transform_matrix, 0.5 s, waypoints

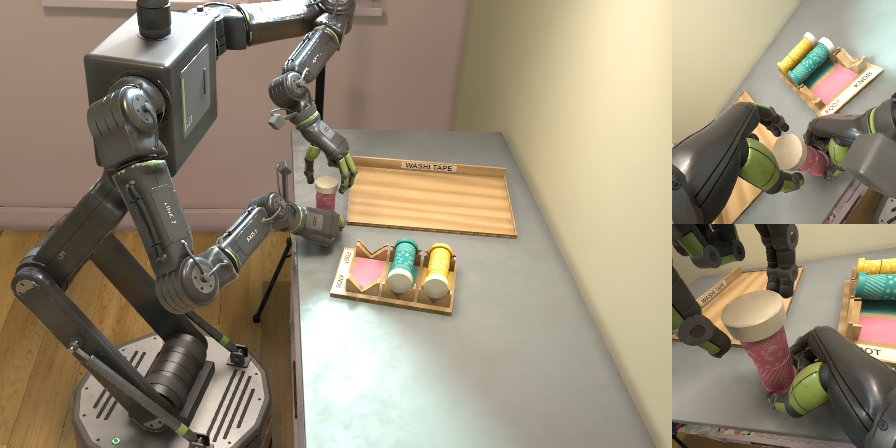R 364 87 14, -6 71 -70, 100 8 0, 30, tips 14 15 124, 14 75 125, 6 45 63, -10 43 56, -22 42 51. L 363 90 129, 1 0 -100, -99 16 -1, 62, tips 15 -8 125, 24 -85 125, 7 -86 126, -10 -40 66, -21 -39 59. Base. Camera 646 -1457 1081, -14 82 -56, 98 20 5
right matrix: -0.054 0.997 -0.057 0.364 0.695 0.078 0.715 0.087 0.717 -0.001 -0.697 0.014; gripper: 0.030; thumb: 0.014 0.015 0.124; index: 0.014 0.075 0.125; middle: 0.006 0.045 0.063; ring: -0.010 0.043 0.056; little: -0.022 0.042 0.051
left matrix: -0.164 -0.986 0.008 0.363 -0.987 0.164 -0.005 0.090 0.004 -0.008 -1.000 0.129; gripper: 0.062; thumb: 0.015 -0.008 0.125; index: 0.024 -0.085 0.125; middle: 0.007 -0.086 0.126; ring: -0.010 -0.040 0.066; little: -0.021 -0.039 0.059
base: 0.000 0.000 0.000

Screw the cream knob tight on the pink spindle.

right matrix: -0.056 0.997 -0.055 0.363 0.696 0.078 0.714 0.087 0.716 0.002 -0.698 0.013; gripper: 0.014; thumb: 0.014 0.045 0.116; index: 0.019 0.045 0.116; ring: -0.011 0.042 0.056
left matrix: 0.769 -0.639 0.008 0.363 -0.639 -0.769 0.001 0.090 0.006 -0.006 -1.000 0.129; thumb: 0.015 -0.009 0.125; index: 0.023 -0.085 0.125; middle: 0.007 -0.085 0.126
